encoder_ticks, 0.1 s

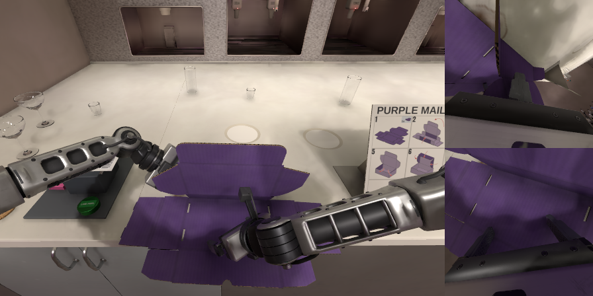R joints 73 31 -114 118 -159 57 -99, 402 -29 18, 52 32 -79, 53 -85 0, 109. L joints 65 36 -79 74 -63 58 -125, 507 67 83, -4 -74 -67, 57 -56 59, 0. Torso joints 474. Base. Head -1 38. Camera 125 -2 510, 79 -1 -62, -2 -100 0
2884,2406,750,3386,235,2700,927,109,2788,2455,1149,2892,1337,2710,625,0,474,0,0,2048,2038,2483

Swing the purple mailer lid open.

2878,2397,743,3372,242,2693,922,110,2751,2461,1211,2863,1399,2719,516,0,474,0,0,2048,2037,2483
